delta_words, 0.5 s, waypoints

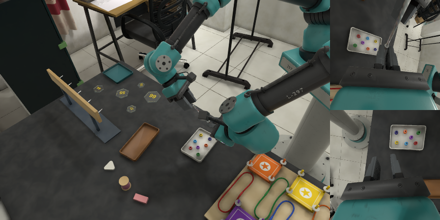R 31 629 609, 54 77 -33, -46 -6 -89, 28. L 104 599 479, -41 62 67, 55 -42 72, 8. Camera 736, -6 73 68, 100 9 0

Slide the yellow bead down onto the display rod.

R right 5 down 42 near 52 tipnear 2 cw 9 tipright 9 L right 8 up 1 near 39 tipnear 6 cw 9 tipleft 22 close 8
